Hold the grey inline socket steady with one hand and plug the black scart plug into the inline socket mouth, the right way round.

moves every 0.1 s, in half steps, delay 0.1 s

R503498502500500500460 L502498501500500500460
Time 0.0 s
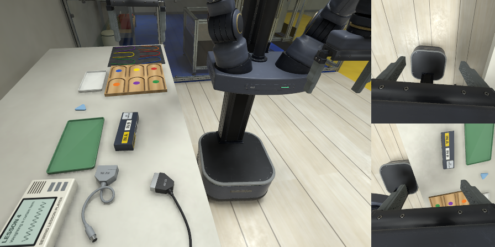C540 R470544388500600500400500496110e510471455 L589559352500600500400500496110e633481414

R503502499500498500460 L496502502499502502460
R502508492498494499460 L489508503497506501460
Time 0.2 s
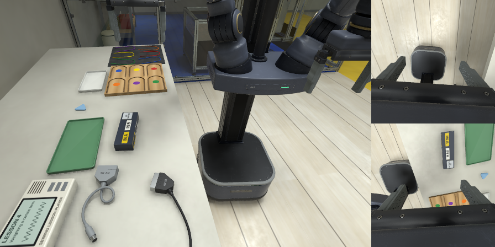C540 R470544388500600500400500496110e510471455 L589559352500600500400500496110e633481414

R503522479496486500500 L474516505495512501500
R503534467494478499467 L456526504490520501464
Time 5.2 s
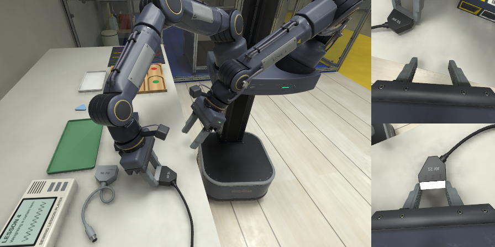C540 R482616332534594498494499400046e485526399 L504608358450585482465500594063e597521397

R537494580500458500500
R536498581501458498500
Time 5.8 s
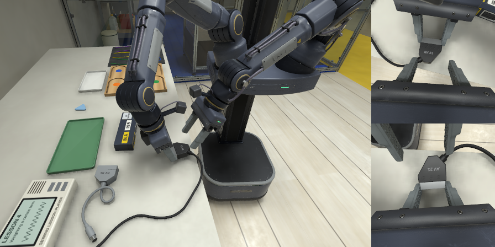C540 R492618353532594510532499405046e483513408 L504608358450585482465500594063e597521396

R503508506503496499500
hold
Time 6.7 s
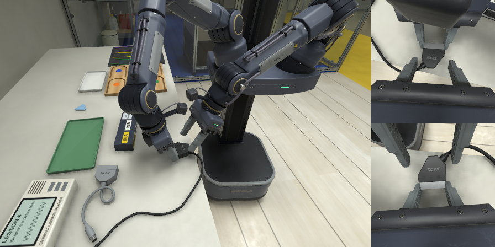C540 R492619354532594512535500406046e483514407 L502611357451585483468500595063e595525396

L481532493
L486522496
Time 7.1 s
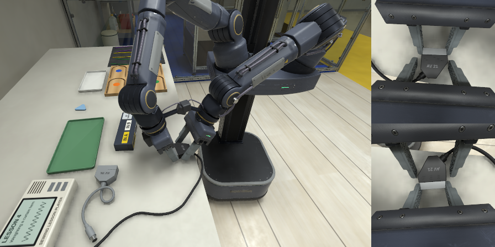C540 R492619354532594512535500406046e483514407 L498618355450585484470500595063e592535395

L502500501500500500460
L502498501500500500460
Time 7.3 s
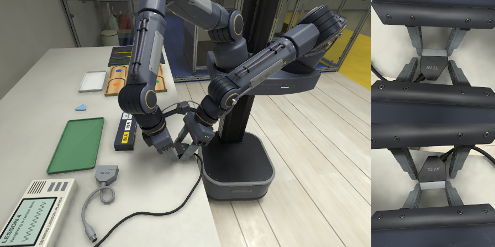C540 R492619354532594512535500406046e483514407 L498619355450585484470500595063e591535396

L502498501500500500460
hold
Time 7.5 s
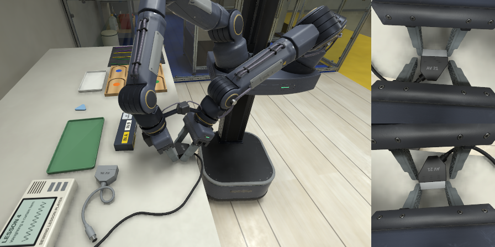C540 R492619354532594512535500406046e483514407 L497619355450585484470500595063e591536396

L502498504
L503496502498500499460
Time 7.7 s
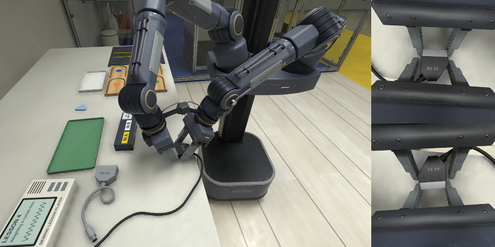C540 R492619354532594512535500406046e483514407 L497619355450585485470500595052e591536396

R502498504499500502516 L503496499498500499490
L502496501499500502490
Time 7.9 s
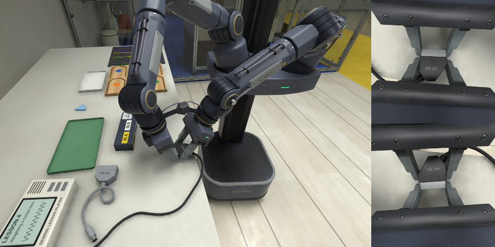C540 R492619354532594512535500406046e483514407 L497619355450585484470500595051e591536396

L503498499499500502490
hold
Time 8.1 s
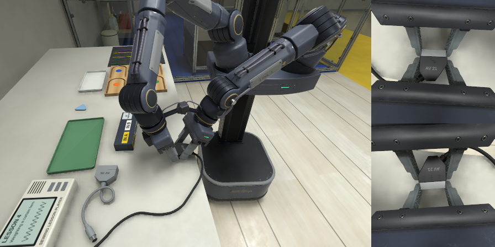C540 R492619354532594511534500406049e483514408 L497619355450585484471500596051e591536396

L502498504
hold
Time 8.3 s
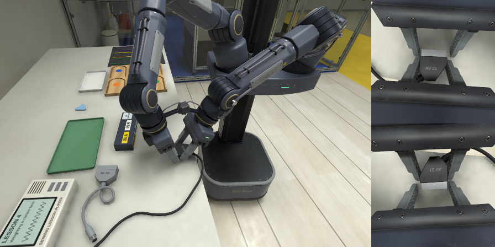C540 R492619354532594511535500406062e483514408 L497619355450585484471500596051e591536395

R502496501
R497488501
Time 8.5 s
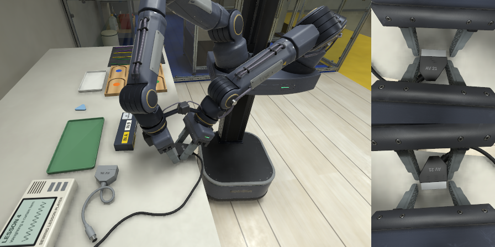C540 R492619354532594512535500406062e483514407 L497619355450585484471500596051e591536395

R494478499500500500503
R488464497500504500500
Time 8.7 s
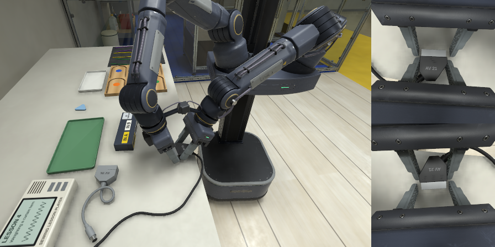C540 R492618354532594512535500406062e483513408 L497619355450585484471500596051e591536396

R479456492500512500500
R470460485499524502500
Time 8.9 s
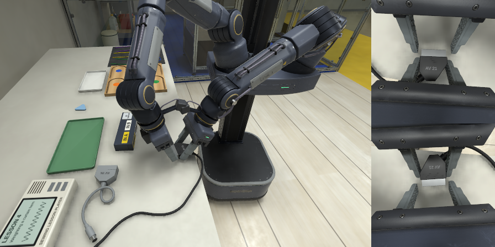C540 R490615353532594511534500406062e483512409 L497619355450585484471500596051e591536396

R464468479498538503500
R458482477499552506500
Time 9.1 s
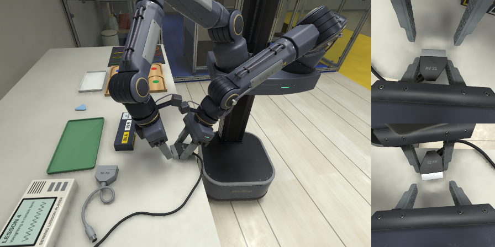C540 R487611352532594509526500403065e483510410 L497619355450585484471500596051e591536396

R454492475500560507500
R453496473500562507500
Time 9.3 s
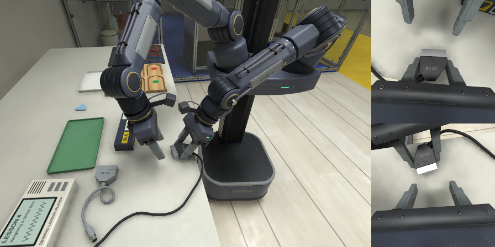C540 R483609349531595502508500400065e483509411 L497619355450585484471500596051e591536396

R453498473500562507500
R452498474500564507500
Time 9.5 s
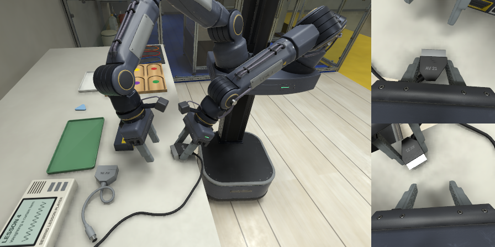C540 R477609346528596496484500401065e483509411 L497619355450585484471500596051e591536396

R451498476501564505500
R451496476503562506500
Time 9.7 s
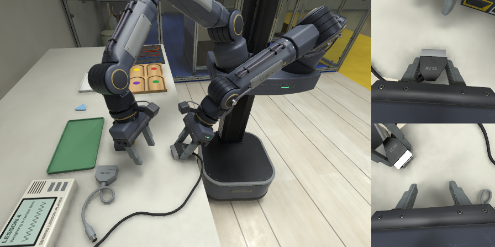C540 R472609343524596490461500408065e484510410 L497619355450585484471500596051e591536395

R452496474503562506500
R454498475504564505500
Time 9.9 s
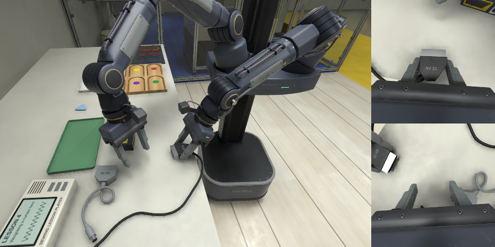C540 R466609340520597486441500419065e484510409 L497619355450585484471500596051e591536395

R452498479504564505500
R450496478507564504500
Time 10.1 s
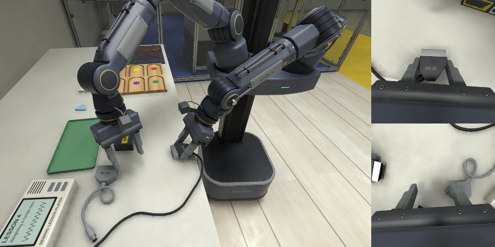C540 R461609337514598483424500435065e485511407 L497619355450585484471500596051e591536395

R452496479507562504500
R458498480505558503500
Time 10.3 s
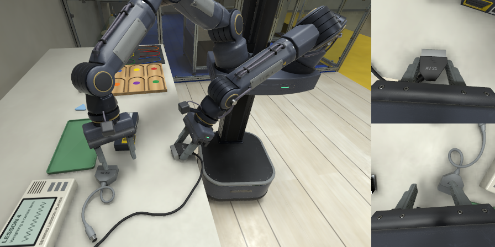C540 R456608335509598483411500455065e487513404 L497619355450585484471501596051e591536396

R461498484505552503500
R470498487503540502500
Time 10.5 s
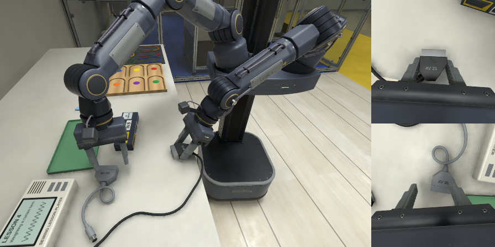C540 R451608332504599484403500475065e488516401 L497619355450585484471500596051e591536396

R482498494502526501500
R491496499
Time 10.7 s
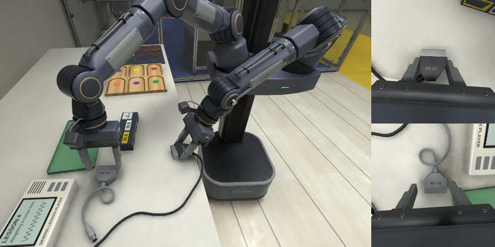C540 R447609331501599485400500491065e488519399 L497619355450585484471500596051e591536396

R499498502500504500500
hold
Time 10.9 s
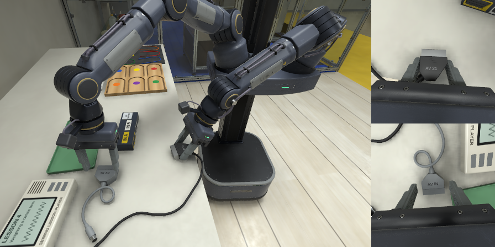C540 R446608330500599485400500496065e488520398 L497619355450585484471500596051e591536395

hold
hold
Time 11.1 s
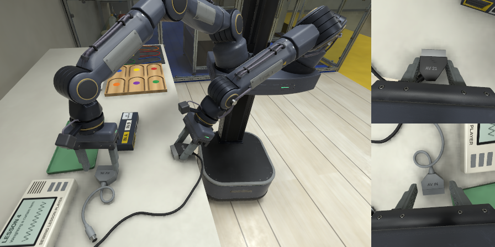C540 R446609330500599485400500497065e488521398 L497619355450585484471500596051e591536395

R503504502
R502512504502498501500
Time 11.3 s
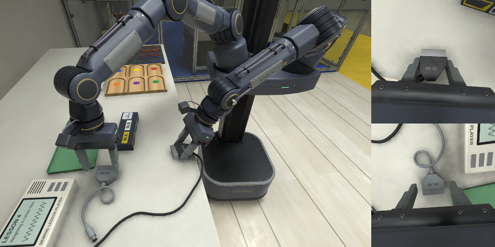C540 R446609330500599485400500497065e488521398 L497619355450585484471500596051e591536395

R502526504
R503536502500498500500
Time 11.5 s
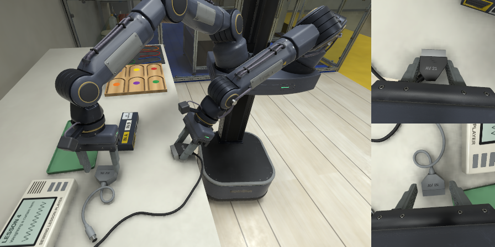C540 R446611330500599486400500496065e488521398 L497619355450585484471500596051e591536395

R504538500500498500500
R503532499
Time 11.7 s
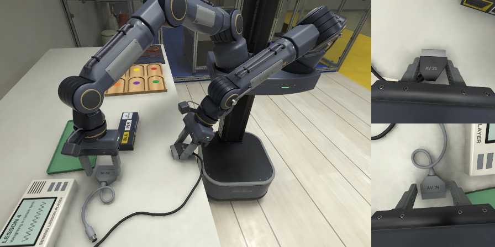C540 R446615330501599486400500496065e488524397 L497619355450585484471500596051e591536396

R503520499
R503510499500500500460
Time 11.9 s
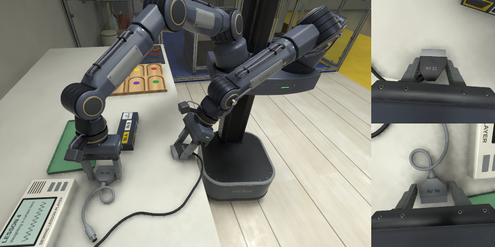C540 R446619330501599487400500495065e488527396 L497619355450585484471500596051e591536396

R502500501500500500460
R503498502500500500460
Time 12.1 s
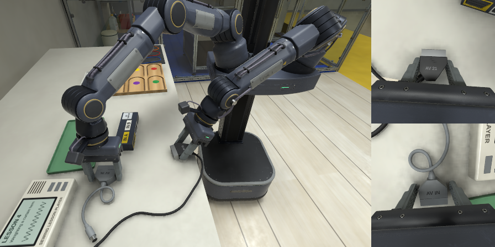C540 R446620330501599487400500495065e488528396 L497619355450585484471500596051e591536395

hold
R503498502499500502460
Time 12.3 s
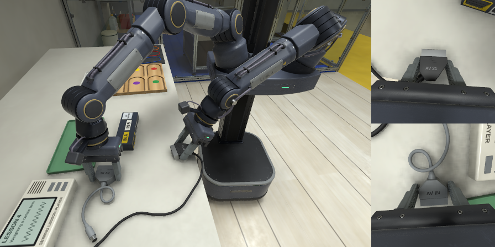C540 R446620330501599487400500495054e488528396 L497619355450585484471500596051e591536395

R501498503499500502490
R501496503500500500490
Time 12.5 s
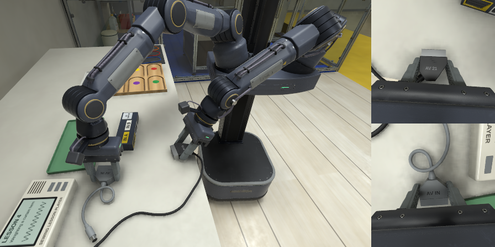C540 R447620330500599486400499495053e488528396 L497619355450585484471500596051e591536395

R501492503500500500490 L502494501
R503486502 L503490502
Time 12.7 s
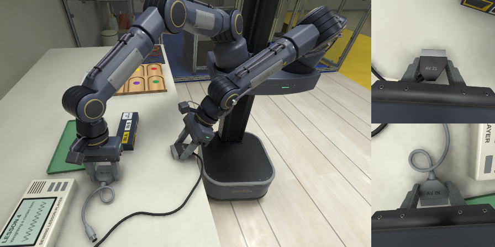C540 R446619330500599487400500495053e488528396 L497619355450585484471500596051e591536395

R509480505500508500500 L506486506499498502500
R513478510500516500500 L511486509500498504500
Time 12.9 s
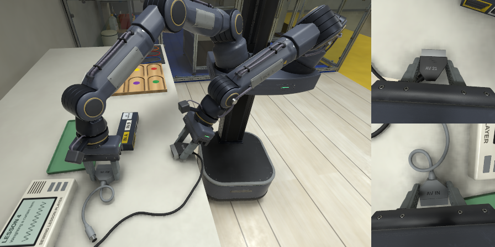C540 R447618330500599487400500496053e488527396 L498618355450585484471500596051e592535396

R523480516500528500500 L516484509498498508500
R532486521500540500500 L520486509497498510500
